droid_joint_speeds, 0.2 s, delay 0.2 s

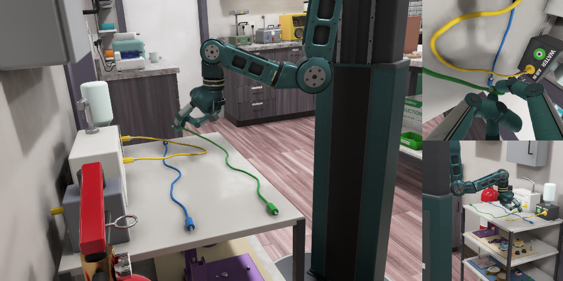R joints 50 0 114 -1 -110 6, 323 -316 65, 38 -59 -72, 40 -60 70, 22, tips 0 30 104, 12 7 148, -12 7 148. Torso joints 752. Base. Camera 897 447 350, -63 -70 -33, -73 68 -7

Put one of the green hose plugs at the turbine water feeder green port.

[-0.08, 0.61, -0.88, -0.05, -0.06, -0.67, 0.95, 0.000, 0.000, 0.000, 0.000, 0.000, 0.000, 0.000, 0.000, 0.000, 0.000, 0.000, 0.000, 0.00]
